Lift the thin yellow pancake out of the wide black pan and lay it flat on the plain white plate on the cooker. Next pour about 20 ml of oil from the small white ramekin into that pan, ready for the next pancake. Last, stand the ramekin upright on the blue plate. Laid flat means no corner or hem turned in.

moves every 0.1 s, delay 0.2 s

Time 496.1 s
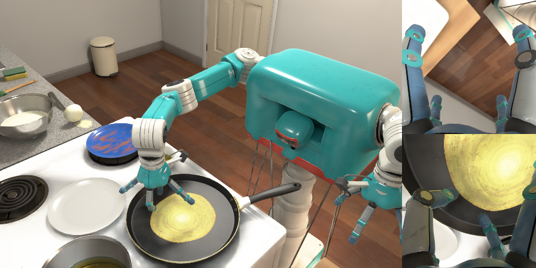C537 R471669404500600500478500403041t500472623i595500610m500527623r405500610e487629473 L593647368500600500433500574126t500573623i573500623m500427623r427500623e660618351

hold
R501500501
hold
hold
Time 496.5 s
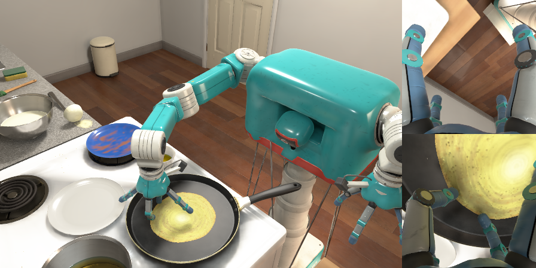C537 R471674403500600500478500403041t500472623i595500610m500527623r405500610e488633472 L593647368500600500433500574126t500573623i573500623m500427623r427500623e660618351

R501500501
R501502501
R500503500
R500503500
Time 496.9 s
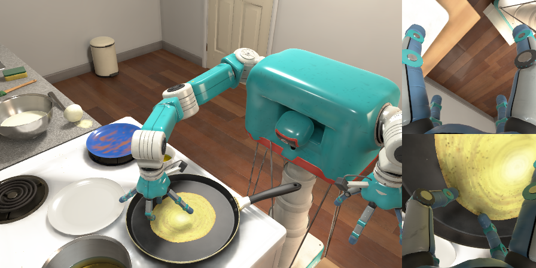C537 R471675403500600500478500403041t500472623i595500610m500527623r405500610e488633472 L593647368500600500433500574126t500573623i573500623m500427623r427500623e660618351

R501503501
R501498501
hold
hold
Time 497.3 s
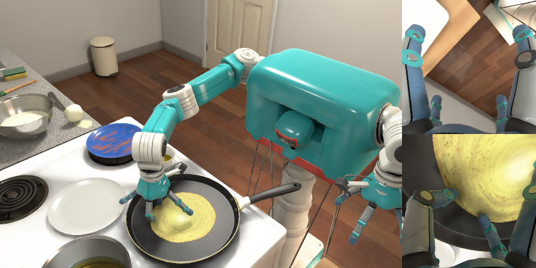C537 R471676403500600500478500403041t500473623i595500610m500527623r405500610e488634472 L593647368500600500433500574126t500573623i573500623m500427623r427500623e660618351

hold
hold
hold
hold
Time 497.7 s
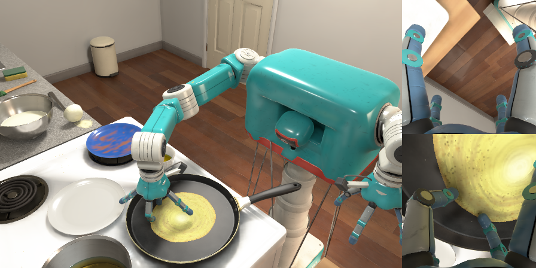C537 R471676403500600500478500403041t500473623i595500610m500527623r405500610e488634472 L593647368500600500433500574126t500573623i573500623m500427623r427500623e660618351

R501500501499501500500
R501502501
R500504501500501500500
hold
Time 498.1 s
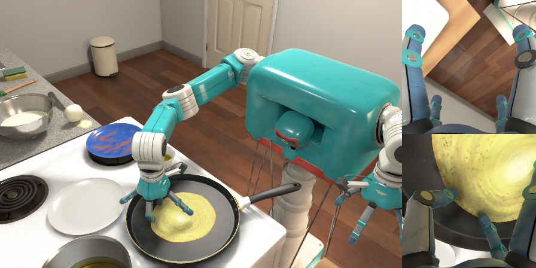C537 R471676403500600499477499403041t500473623i595500610m500527623r405500610e488634472 L593647368500600500433500574126t500573623i573500623m500427623r427500623e660618351

R500504500
hold
hold
Rt500504500m500496500
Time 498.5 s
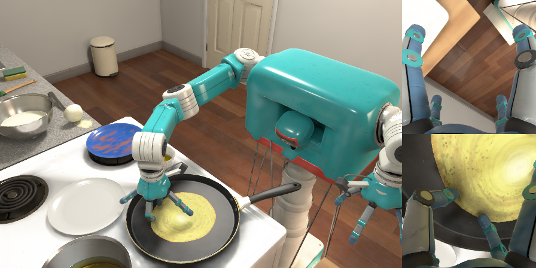C537 R471676403500600500476500403040t500473623i595500610m500527623r405500610e488634472 L593647368500600500433500574126t500573623i573500623m500427623r427500623e660618351

hold
Rt500504500m500496500
Rt500504501m500496501
Rm500497501
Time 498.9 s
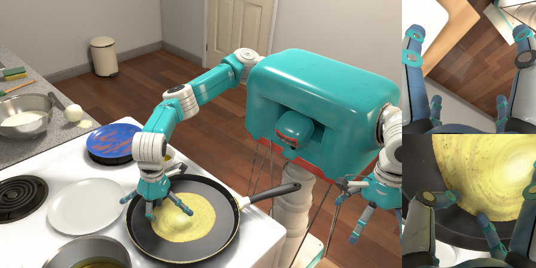C537 R471676403500600500476500403033t500477622i595500610m500523622r405500610e488634472 L593647368500600500433500574126t500573623i573500623m500427623r427500623e660618351

Rt500503501m500496501
R500504501t500504500m500496500
Rt500504500m500496500
Rt500503501m500496501
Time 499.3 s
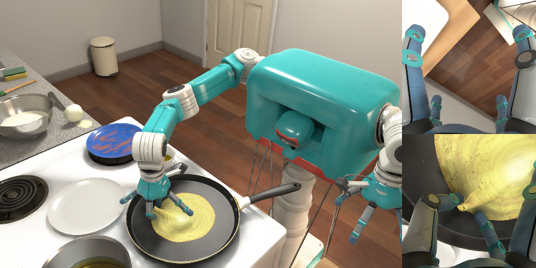C537 R471676403500600500476500403024t500482623i595500610m500519623r405500610e488634472 L593647368500600500433500574126t500573623i573500623m500427623r427500623e660618351

Rt500503501m500497501
Rt500503501m500497501
Rt500503501m500496501
Rt500503501
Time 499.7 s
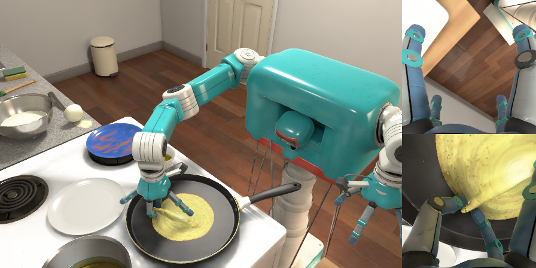C537 R471676403500600499476499403012t500488622i595500610m500513622r405500610e488634472 L593647368500600500433500574126t500573623i573500623m500427623r427500623e660618351

Rt500503501m500497501
Rt500503501m500496501
Rt500503501
Rt500502500m500499500
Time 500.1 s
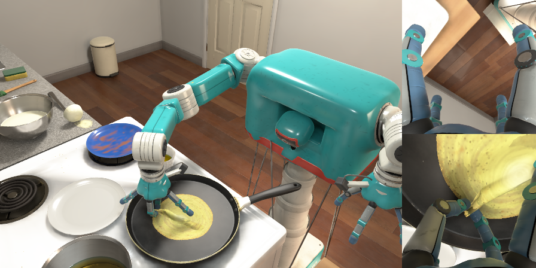C537 R471676403500600499476499403001t500493622i595500610m500508622r405500610e488634472 L593647368500600500433500574126t500573623i573500623m500427623r427500623e660618351

Rt500505498i501500499m500493497r499500499
R500504501t500508495i498500502m500488493r502500502
Rt500509494i495500504m500486492r505500504
Rt500509495i493500505r507500505
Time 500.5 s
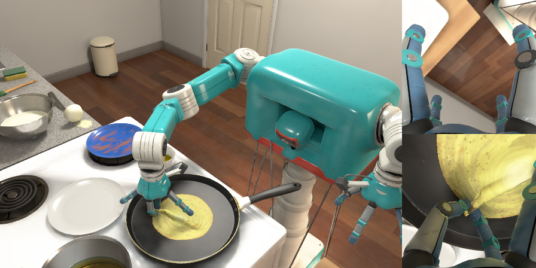C537 R471676403500600499476499403000t500494624i595500610m500508624r405500610e488634472 L593647368500600500433500574126t500573623i573500623m500427623r427500623e660618351

Ri494500505r506500505
Ri494500504r506500504
Ri494500504r506500504
hold
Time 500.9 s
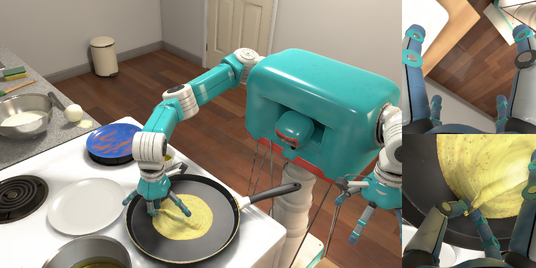C537 R471676403500600499476499403000t500494623i588500615m500507623r412500615e488634472 L593647368500600500433500574126t500573623i573500623m500427623r427500623e660618351

R500497501i495500503r505500503
R498491502501499502500
R496485503501497504500t500508496i497500502m500488494
R494482506501496507500t500506497i499500500m500492496
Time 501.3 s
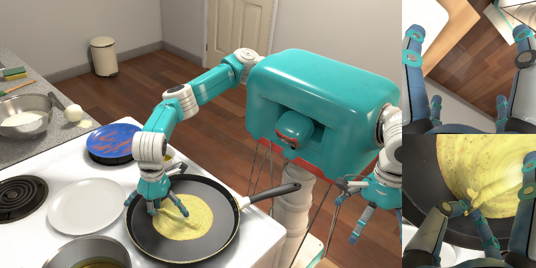C537 R471675403500600500476500403000t500494624i582500619m500507623r417500619e488634472 L593647368500600500433500574126t500573623i573500623m500427623r427500623e660618351

R491483509502494510500t500505497i502500499r499500499
R489488509502493511500i503500498r498500498
R490493508501492510500r497500498
R490497507501491510500i502500498
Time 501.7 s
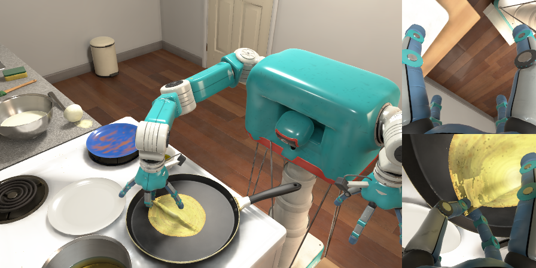C537 R467669406488599502484500401000t500494624i582500619m500508624r419500620e486631474 L593647368500600500433500574126t500573623i573500623m500427623r427500623e660618351

R490500506500491510500t500506497i501500499
R489501507500491509500
R486501509500492507500m500491496
R480500514i499500500r501500500
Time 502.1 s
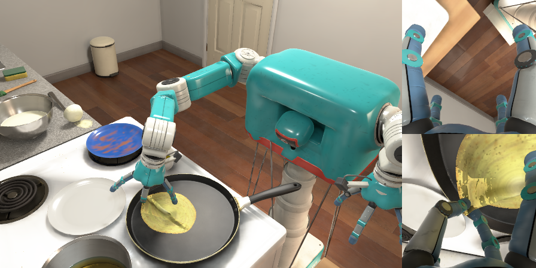C537 R463668408475597501495500400000t500494624i583500618m500507624r416500618e483631478 L593647368500600500433500574126t500573623i573500623m500427623r427500623e660618351

R477500518500502500500i499500501m500491495r501500501
R478500520500508498500t500507496i499500501m500491495r502500501
R483500519500510498500i499500501
R491499512500507499500i498500501m500490495r502500501
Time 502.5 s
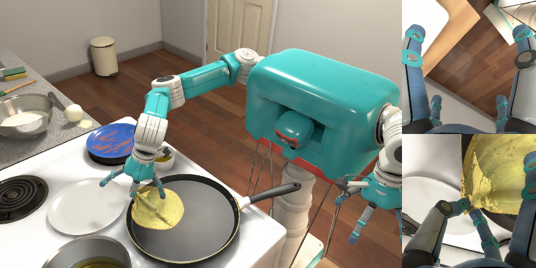C537 R453669415469595500499500400000t500494624i583500618m500507624r417500618e478632484 L593647368500600500433500574126t500573623i573500623m500427623r427500623e660618351

Ri498500501
Ri498500501r502500501
Rt500508496i498500501m500490494
Ri498500501m500489494r502500501
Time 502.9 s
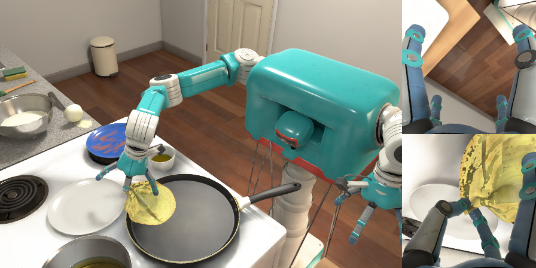C537 R450669419471596503491500400000t500494624i581500619m500507624r419500619e476632488 L593647368500600500433500574126t500573623i573500623m500427623r427500623e660618351

Ri498500501r502500501
Ri498500501r502500501
Ri498500501r502500501
Ri498500501r502500501
R500498501t500509495i498500501m500488493r502500501
R496498500500499497500i498500501r502500501
R491498500499499494500
R486499499498498491500m500487493
